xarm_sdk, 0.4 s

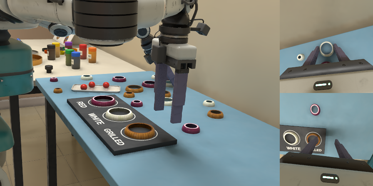R 349 -400 96, 0 0 -100, -21 -98 0, 76. L 750 39 18, 54 -15 -83, -26 -96 0, 65. Camera -146 -954 361, 57 77 -29, 81 -58 5
right.set_servo_cartesian([349.0, -400.3, 95.8, -179.8, 0.3, -12.3])
right.set_gripper_position(503)
left.set_servo_cartesian([749.9, 39.4, 17.8, 179.9, -34.0, -15.2])
left.set_gripper_position(432)

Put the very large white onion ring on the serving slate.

right.set_servo_cartesian([349.1, -400.3, 94.8, -179.8, 0.3, -11.3])
left.set_servo_cartesian([743.2, 35.5, 44.5, 179.9, -34.1, -15.7])
left.set_gripper_position(424)
